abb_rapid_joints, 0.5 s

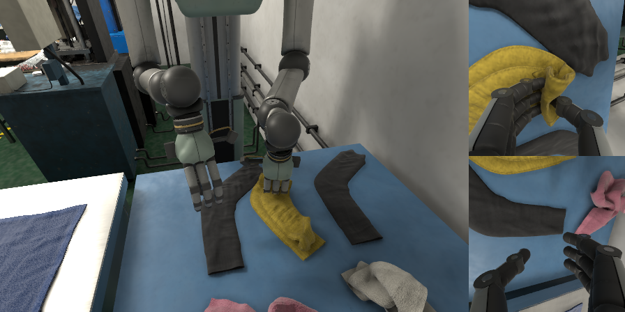R joints 1 2 -14 110 -9 -89 14, 525 -127 981, 37 6 -93, 92 14 37, 50, tips 0 -35 145, 23 32 146, 0 33 147, -23 33 146. L joints 13 0 -34 81 28 -110 -15, 430 81 877, -26 11 -96, -91 32 28, 7, tips 0 11 144, 23 -10 146, 0 -14 146, -23 -11 146. Torso joints 935. Base. Camera 898 -130 1378, -77 15 -62, 21 98 -2
T_ROB_R: MoveAbsJ [0.7,2.0,-14.1,110.3,-8.8,-88.6,14.4], vmax, fine, tool0;
T_ROB_R: g_MoveTo 49.6;
T_ROB_R: Set_thumb [0.0,-34.5,145.3];
T_ROB_R: Set_index [23.0,32.3,146.3];
T_ROB_R: Set_middle [0.0,32.8,146.6];
T_ROB_R: Set_ring [-23.0,33.3,146.4];
T_ROB_L: MoveAbsJ [13.0,-0.5,-33.8,80.6,28.5,-110.2,-15.5], vmax, fine, tool0;
T_ROB_L: g_MoveTo 7.0;
T_ROB_L: Set_thumb [0.0,11.0,143.8];
T_ROB_L: Set_index [23.0,-10.5,145.7];
T_ROB_L: Set_middle [0.0,-13.7,146.4];
T_ROB_L: Set_ring [-23.0,-10.6,145.6];
Set_torso [935.5];
Set_base [0.0,0.0,0.0];

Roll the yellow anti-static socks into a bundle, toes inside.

T_ROB_R: MoveAbsJ [0.6,2.1,-14.2,110.1,-8.8,-88.3,14.5], vmax, fine, tool0;
T_ROB_R: g_MoveTo 50.0;
T_ROB_R: Set_thumb [0.0,-35.0,145.0];
T_ROB_R: Set_index [23.0,33.0,146.2];
T_ROB_R: Set_middle [0.0,33.0,146.4];
T_ROB_R: Set_ring [-23.0,33.4,146.3];
T_ROB_L: MoveAbsJ [23.4,-8.6,-25.9,57.6,12.9,-115.4,-0.8], vmax, fine, tool0;
T_ROB_L: g_MoveTo 0.0;
T_ROB_L: Set_thumb [0.0,7.0,142.8];
T_ROB_L: Set_index [23.0,-9.6,145.6];
T_ROB_L: Set_middle [0.0,-9.7,145.4];
T_ROB_L: Set_ring [-23.0,-9.6,145.6];
Set_torso [937.2];
Set_base [0.2,0.0,0.0];
